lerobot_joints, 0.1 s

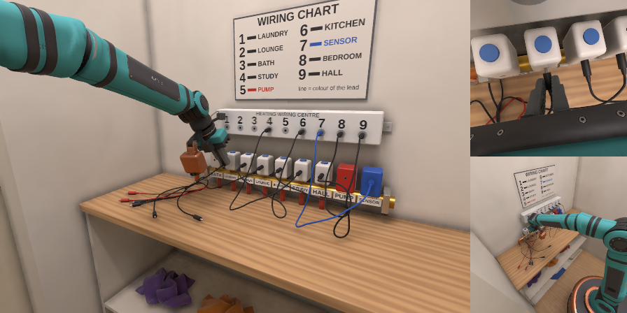R joints 0 10 98 -19 45 -167, 847 -55 130, 45 -23 -86, -11 -97 21, 11. Camera 80 -456 366, 88 41 -25, 42 -91 -2
{"j1.pos": 0.3, "j2.pos": 10.0, "j3.pos": 98.5, "j4.pos": -18.8, "j5.pos": 45.2, "j6.pos": -166.9, "grip.pos": 10}

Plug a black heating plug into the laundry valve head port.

{"j1.pos": 0.4, "j2.pos": 10.8, "j3.pos": 97.5, "j4.pos": -18.8, "j5.pos": 45.3, "j6.pos": -167.1, "grip.pos": 0}
